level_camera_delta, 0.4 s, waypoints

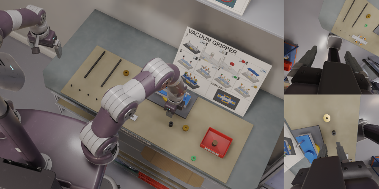R 178 1501 711, 0 100 0, -48 0 -87, 32. L -348 1257 858, 1 100 0, 97 -1 -25, 94. Base. Camera 1627, 3 88 47, 100 -3 0

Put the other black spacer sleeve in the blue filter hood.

R507569481499500501500 L501500501 B500500500
